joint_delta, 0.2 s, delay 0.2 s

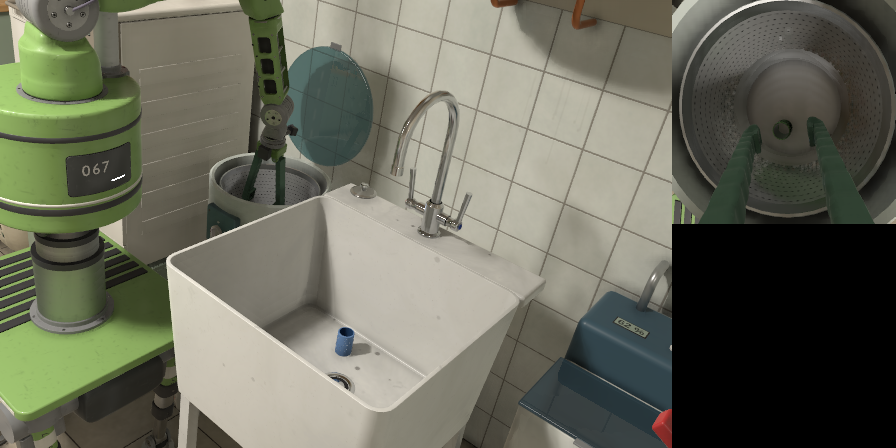R joints -79 74 92 -130 -15 -74, 114 571 180, -18 11 -98, 96 25 -14, 81. Torso joints 91. Camera 1310 -669 1103, -52 70 -49, 75 65 13

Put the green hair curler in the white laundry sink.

R457547472415543586500
